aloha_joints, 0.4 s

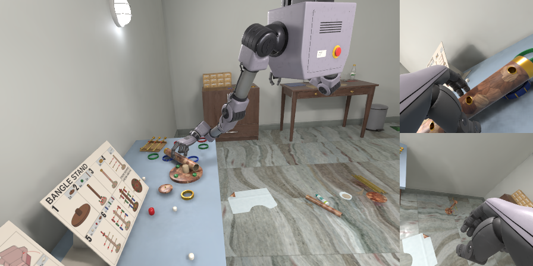R joints 17 33 117 40 -92 3, 516 -368 1103, 0 0 -100, 97 26 0, 23, tips 15 28 124, 22 65 126, 5 66 125, -11 40 66, -27 37 60. L joints 23 1 32 -63 -83 124, 448 442 801, -11 45 -88, 14 -87 -47, 59, tips 15 -10 124, 24 -83 126, 5 -84 125, -11 -40 66, -27 -38 59. Torso joints 564. Base. Camera -636 837 1380, 83 -42 -36, -47 -88 -7
[0.400, 0.014, 0.562, -1.097, -1.457, 2.163, 0.61, 0.015, -0.010, 0.124, 0.024, -0.083, 0.126, 0.005, -0.084, 0.125, -0.011, -0.040, 0.066, -0.027, -0.038, 0.059, 0.296, 0.584, 2.045, 0.700, -1.602, 0.051, 0.24, 0.015, 0.028, 0.124, 0.022, 0.065, 0.126, 0.005, 0.066, 0.125, -0.011, 0.040, 0.066, -0.027, 0.037, 0.060, 0.564, 0.000, 0.000, 0.000]

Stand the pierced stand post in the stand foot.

[0.405, 0.016, 0.547, -1.096, -1.450, 2.172, 0.54, 0.015, -0.014, 0.124, 0.024, -0.080, 0.126, 0.005, -0.079, 0.125, -0.012, -0.040, 0.066, -0.027, -0.037, 0.059, 0.296, 0.585, 2.045, 0.700, -1.602, 0.052, 0.24, 0.015, 0.027, 0.124, 0.022, 0.066, 0.126, 0.005, 0.066, 0.125, -0.011, 0.040, 0.067, -0.027, 0.038, 0.060, 0.564, 0.000, 0.000, 0.000]
